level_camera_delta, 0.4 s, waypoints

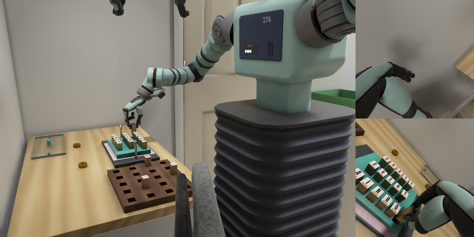R -173 294 1017, 0 100 0, -93 0 -37, 5, tips 13 26 104, 14 50 105, 6 38 53. L -36 -51 426, 0 100 0, 92 0 40, 81, tips 13 10 103, 18 -89 104, 3 -90 105. Base. Camera 350, 0 25 97, 100 1 0

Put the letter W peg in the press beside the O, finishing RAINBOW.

R500505500500500500495t501511497i502490496m500499501 L501500500 B500500500
